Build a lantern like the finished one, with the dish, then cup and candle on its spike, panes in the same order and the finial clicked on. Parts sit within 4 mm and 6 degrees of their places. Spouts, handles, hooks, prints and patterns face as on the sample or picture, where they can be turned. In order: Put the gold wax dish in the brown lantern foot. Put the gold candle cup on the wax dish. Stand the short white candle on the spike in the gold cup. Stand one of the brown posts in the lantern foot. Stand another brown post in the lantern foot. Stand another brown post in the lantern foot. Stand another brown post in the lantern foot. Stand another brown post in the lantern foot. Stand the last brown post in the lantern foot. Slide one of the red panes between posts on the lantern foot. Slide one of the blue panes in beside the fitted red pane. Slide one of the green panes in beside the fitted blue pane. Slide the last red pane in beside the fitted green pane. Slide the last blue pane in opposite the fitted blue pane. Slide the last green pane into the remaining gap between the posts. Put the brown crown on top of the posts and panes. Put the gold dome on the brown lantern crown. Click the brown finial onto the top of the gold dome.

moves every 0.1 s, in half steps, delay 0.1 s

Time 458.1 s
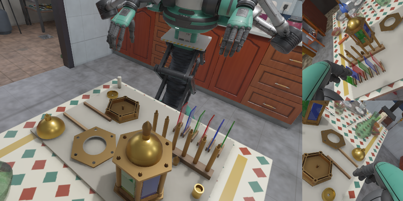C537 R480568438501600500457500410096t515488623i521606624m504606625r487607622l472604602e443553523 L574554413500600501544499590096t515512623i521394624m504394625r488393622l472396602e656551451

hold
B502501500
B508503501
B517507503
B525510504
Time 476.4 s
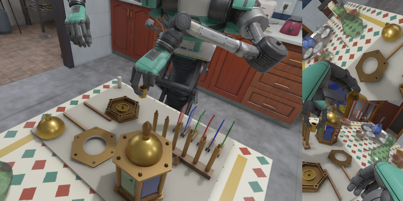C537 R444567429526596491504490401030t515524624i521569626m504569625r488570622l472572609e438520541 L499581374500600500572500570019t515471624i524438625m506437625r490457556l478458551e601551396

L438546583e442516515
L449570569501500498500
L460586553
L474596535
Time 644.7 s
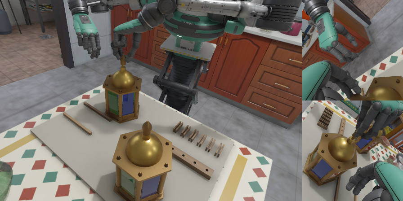C537 R450574418497600496560498420030t515524624i524569625m507569625r490541565l479539559e434547519 L482566396484597481590506456015t516469625i524440626m506440626r490458559l479459553e595519395

L500500500500500497500t500491498i499505498
L500504500501500496500t501488497i498507498m500504499r500500499l500500499
L499510502m500504498r500499497l501499498
L500514503l501499498
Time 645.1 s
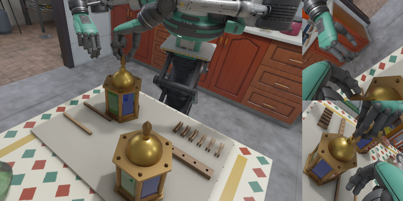C537 R450573418497600496560498420030t515524624i524569625m507569625r490541565l479539559e434547519 L482566396486597482590505456014t515469625i524440626m506440626r490459560l478460555e594518395

L502516501t501490497i499506498r500499498l500499498
L500516500t501491498m500503499
L500518500
L502520501t501490497
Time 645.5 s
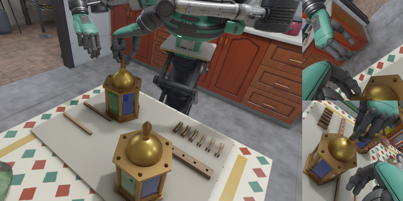C537 R450573418497600496560498420030t515524624i524569625m507569625r490541565l479539559e434547519 L482569396486597482590505456014t515469625i524440626m506440625r490457557l478459552e594520395

L500526500
L501528498t503489497i499506498m501504499r499500499
Lt504486496i499507497m500506498
L500506500t503483495i499508497m500508496e500496500
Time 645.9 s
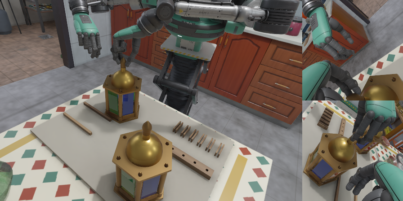C537 R450574418497600496560498420030t515524624i524569625m507569625r490541565l479539559e434547519 L482572396486597482590505456011t514467624i524442625m506440626r490457557l478459552e594521395

L502496501e499490502
L500488500m500508497l500500499
L500482500t502485495r500499499
L500482500t501487496i498507498m500507497
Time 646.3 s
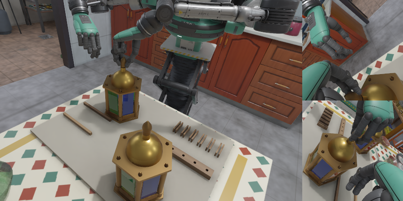C537 R450573418497600496560498420030t514524624i524569625m507569625r490541565l479539559e434546519 L482571396486597482590505456010t516466624i525442625m506441625r489458556l478459551e594520395

L500482500t501488496i498506498m500506497
L500486500t501490497m500505498
Lt501492497i498505498m500504498
Lt501492498i499505499
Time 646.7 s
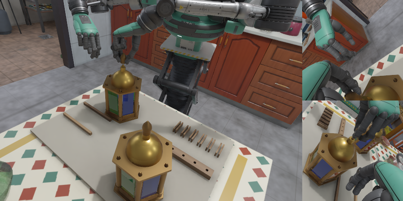C537 R450574418497600496560498420030t514524624i524569625m507569625r490541565l479539559e434547519 L482568396486597482590505456010t516466624i524442625m507440625r490457556l478459551e594519395

Li499504499
Lt501489497i499506498m499506498
L500496500t500489497m499505498
L501492498t500491497i499505498
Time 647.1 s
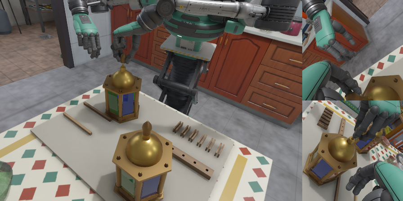C537 R450573418497600496560498420030t515524624i524569625m507569625r490541565l479539559e434547519 L482568396486597482590505456011t516467624i524442625m506441625r490457556l478459551e594519395

L504488495i499504499
L507486495t500492498m500504498
L505488497t500491498
hold
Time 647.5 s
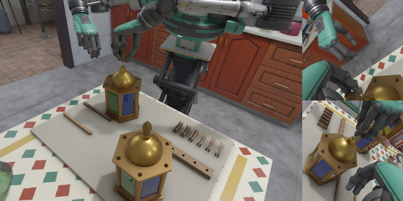C537 R450573418497600496560498420030t515524624i524569625m507569625r490541565l479539559e434547519 L483566395486597482590505456011t516467624i524442626m506441625r490457556l478459551e595518395

hold
Lt500493498m500503499
Lt500494498i499503499r500501501l501500501
Lt500495498m501502499r500501502l501500502
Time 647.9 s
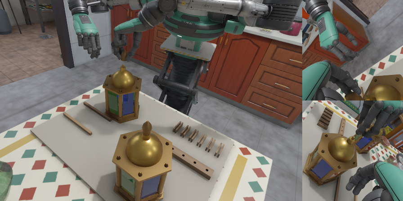C537 R450574418497600496560498420030t514524624i524569625m507569625r490541565l479539559e434547519 L483565395486597482590505456011t515467624i524441626m506440625r490457556l478459551e595518395

Lt500496499i499502499r500501503l501501503
L499502502503500500500t500495499m500503499
L499504502504500498500t500491498i499504499m500505498
L500508503508500499500t500489497i499505499r500500499l500499499
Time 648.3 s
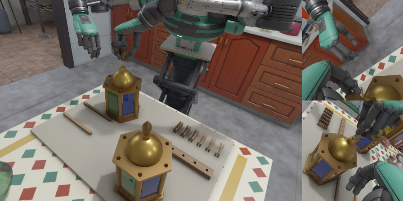C537 R450573418497600496560498420030t515524624i524569625m507569625r490541565l479539559e434547519 L483566395486598483590505456012t515467624i524441625m506440625r490458559l478460554e595518395

L502510504511500499500t500490497r500499498l500499498
L502512504510500498500t500492497
L500508503t500494498i499504499m499503499
L499504502t500495499i500503499l501500500
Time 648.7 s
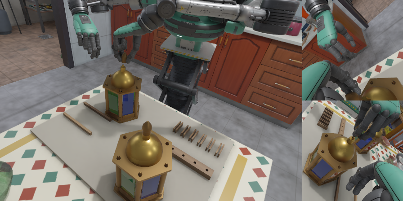C537 R450574418497600496560498420030t515524624i524569625m507569625r490541565l479539559e434547519 L483568396488599489590507457011t515467624i524441626m506440625r490457557l478459552e594521395

Lt500494499r500501501l501500501
Lm500504498
Lm500503499
L500498500503500500500t500496499i499502499m500502499r500500501l500501501
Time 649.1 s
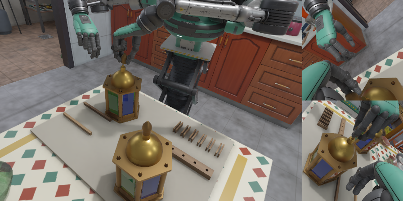C537 R450573418497600496560498420030t515524624i524569625m507569625r490541565l479539559e434547519 L483568396488599489590506457011t515467624i524441626m506441625r490458558l479459553e594521395

L500500500505500497500t500497499r500500502l500501502
L498502499506500492500i499501499m500501499r500501503
L498508499505500494500m500502499l501500502
L498512499504500495500t501493498i500503499m500503499
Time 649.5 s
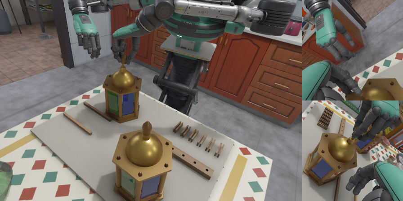C537 R450573418497600496560498420030t515524624i524569625m507569625r490541565l479539559e434547519 L483569396491599492590505457012t515467624i524441625m506440625r490459561l478460554e592522395

L500518500t501490497i499505499m500505498r500500499l500500499
L500518500t501487496i499507498m500507497r500500497l500500498e497502500
L500520500e500502500
L500518500m500506498r500499497l500499498
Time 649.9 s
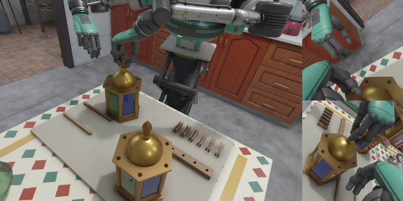C537 R450574418497600496560498420030t515524624i524569625m507569625r490541565l479539559e434547519 L483572396492599494590504457010t515466624i524442625m506441625r490459559l478460554e591523395

L502524501t501489497
L502526501i499505499m500505498r500499498l500499498
L500524500t502490497i499504499r500499498
L501518498m500504499
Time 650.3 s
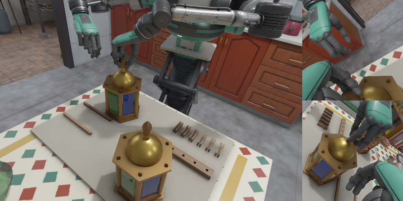C537 R450573418497600496560498420030t515524624i524569625m507569625r490541565l479539559e434547519 L483574396491599493590505457009t514466624i524443625m506441624r490458556l478459551e591524395

L501512498t502491497
L501504498
L500496500
L500490500t502490497m500505498
L500484500
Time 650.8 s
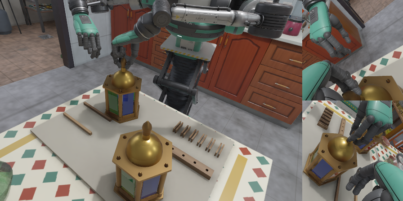C537 R450574418497600496560498420030t515524624i524569625m507569625r490541565l479539559e434547519 L483573396492599494590504457010t515466624i524442625m506441625r490457556l478458551e591523395

L502480501
L502486501
hold
hold
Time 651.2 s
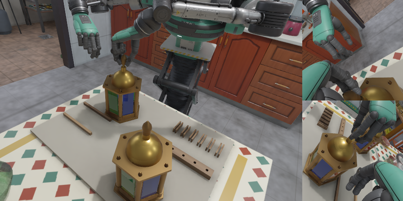C537 R450573418497600496560498420030t515524624i524569625m507569625r490541565l479539559e434547519 L483571396492599494590504457010t515466624i524442625m506441625r490457556l478458551e591522395

L501496498
L503492497
L504488495
L505490497
L503494500
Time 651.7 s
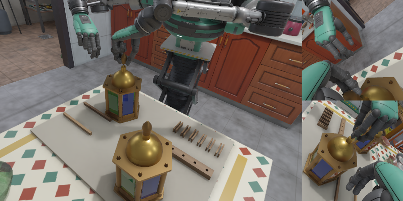C537 R450573418497600496560498420030t515524624i524569625m507569625r490541565l479539559e434547519 L483569396492599494590504457010t515466624i524442625m506441625r490457556l478458551e592522395

hold
L500498500
hold
L500500500
L499504502
L496508505500500503500
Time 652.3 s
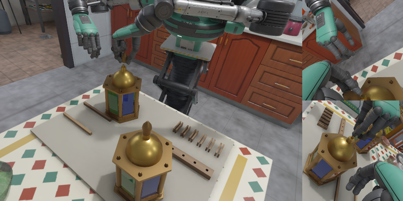C537 R450573418497600496560498420030t515524624i524569625m507569625r490541565l479539559e434547519 L483568395492599494590504457010t515466624i524442625m506441625r490457556l478458551e592522395

L495510503
L499510502
L500506500
hold
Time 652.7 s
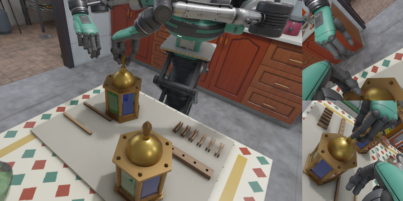C537 R450574418497600496560498420030t514524624i524569625m507569625r490541565l479539559e434547519 L483571396491599494590505457010t515466624i524442625m506441625r490457556l478458551e592523395

hold
L499504502499500502500e500494500
L499508502
L500512500
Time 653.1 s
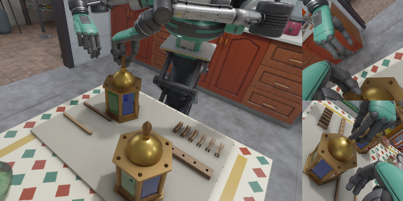C537 R450574418497600496560498420030t515524624i524569625m507569625r490541565l479539559e434547519 L482572396490599493590506457010t515466624i524442625m506441625r490457556l478458551e592523395

L502512501
L502508501i498506498
hold
L500500500
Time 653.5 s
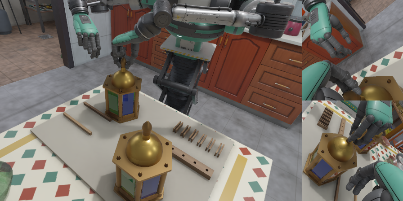C537 R450573418497600496560498420030t515524624i524569625m507569625r490541565l479539559e434547519 L483573396490599493590506457010t515466624i524442625m506441625r490457556l478458551e592523395

hold
hold
hold
Lt501495499i499503499m500503499
Lt500501500i500501500m500501500
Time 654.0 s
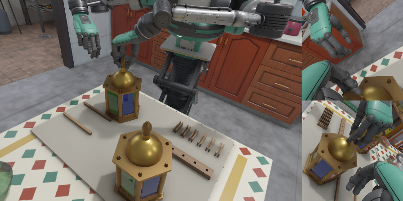C537 R450573418497600496560498420030t515524624i524569625m507569625r490541565l479539559e434547519 L483573396490599493590506457010t515466624i524442626m506441625r490457556l478458551e592524395

Li500499500m500499500
Lt500501500i500498500m500498500
Lt500502500i500497500m500497500
Lt500503500i500497500m500497500
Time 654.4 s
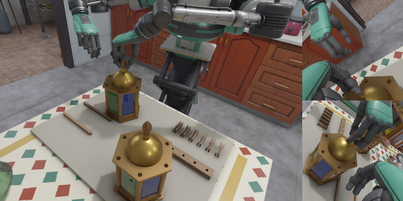C537 R450574418497600496560498420030t515524624i524569625m507569625r490541565l479539559e434547519 L483573396490599493590506457015t515468624i524439626m506439625r490457556l478458551e592524395

Lt500506500i500493500m500494500r500500503l500501503
Lt500504500r500501504
Lr500502507l501502506
hold
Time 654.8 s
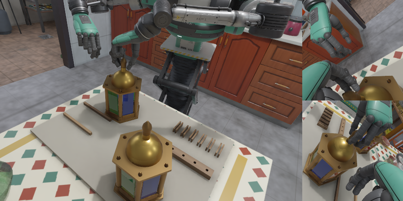C537 R450573418497600496560498420030t515524624i524569625m507569625r490541565l479539559e434547519 L483574396490599493590506457025t515473624i524433626m506433625r490458559l478460554e592524395

L500494500r500500503l500500503
L500484500r500500502l500500502
L500472500503500497500r500500502
L500460500506502489500
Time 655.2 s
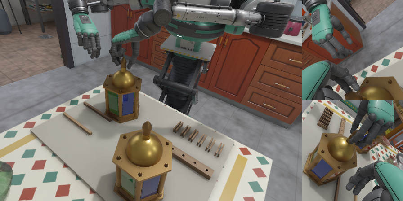C537 R450574418497600496560498420030t515524624i524569625m507569625r490541565l479539559e434547519 L483572396490599493590506457026t515473624i524432626m506433625r490459564l478461558e592523395

L498458499509502486500r500500502l501500501
L498466499510500488500
L498480499506500492500
L500490500
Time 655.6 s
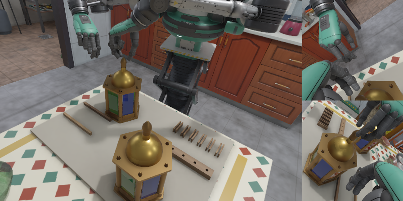C537 R450574418497600496560498420030t515524624i524569625m507569625r490541565l479539559e434547519 L483564396499600499590501457026t515473624i524432626m506433625r490459566l479461559e587520396

hold
hold
hold
Lt500496500i500506499m500504500
hold
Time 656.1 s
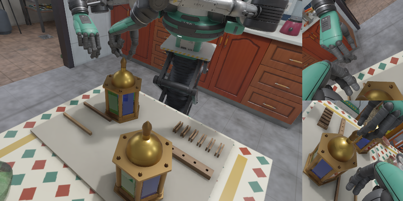C537 R450573418497600496560498420030t515524624i524569625m507569625r490541565l479539559e434547519 L483564396499600499590500457026t515473624i524432626m506433625r490459566l479461559e586520396

Li500506500m500505500
Lt500497500i500504500m500505500
Li500504500m500505500
Lt500497500i500505500m500505500
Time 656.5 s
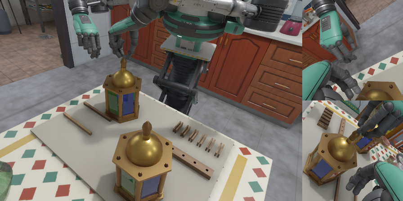C537 R450573418497600496560498420030t515524624i524569625m507569625r490541565l479539559e434547519 L483564396499600499590500457013t515468624i524441625m506440625r490459566l479461559e586520396

Lt500497500i500504500m500505500
Lt500497500i500505500m500505500
Lt500497500i500505500m500505500
Lt500497500i500505500m500505500
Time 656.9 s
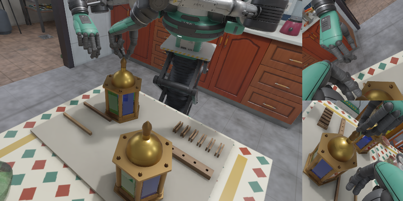C537 R450574418497600496560498420030t515524624i524569625m507569625r490541565l479539559e434547519 L483564396499600499590500457005t515465624i524446625m506446625r490459566l479461559e586520396

Lt500496501
hold
L500502500t500495500
L500506500t500496498i499502499m500501499
